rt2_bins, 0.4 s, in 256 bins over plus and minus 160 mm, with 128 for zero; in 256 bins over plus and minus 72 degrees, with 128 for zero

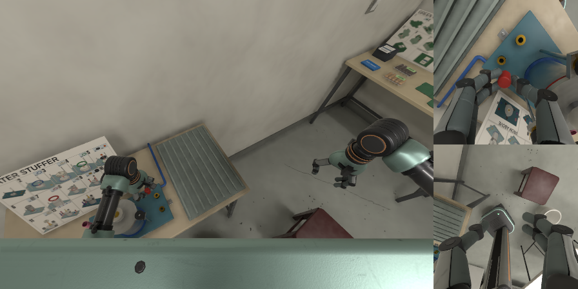R 352 -376 1092, 0 0 -100, -50 -87 0, 56, tips 0 -37 145, 12 36 146, -12 36 146. L 357 298 919, -1 0 -100, -94 34 1, 11, tips 0 15 145, 12 -14 147, -12 -12 146. Base. Head 0 57. Camera 122 -1 1654, 54 0 -84, 0 -100 0

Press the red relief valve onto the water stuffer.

0 128 128 128 128 128 128 141 128 128 128 128 128 128 128 128 128 136 131 105 128 128 128 255 128 131 130 128 125 129 128 126 129 128 128 128 128 128
